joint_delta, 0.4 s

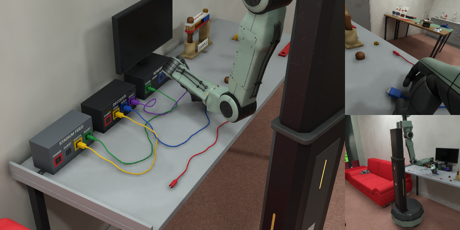R joints 7 5 89 -42 -104 136, 463 -213 13, 25 -31 -92, -79 -62 0, 18, tips 22 30 129, 23 83 131, 8 52 90, -13 49 80. Torso joints 720. Base. Camera -642 1056 1073, 60 -58 -56, -70 -72 0

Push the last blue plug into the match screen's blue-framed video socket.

R507510466503522511501t500500500i500500500m500500500r500500500 B500500500
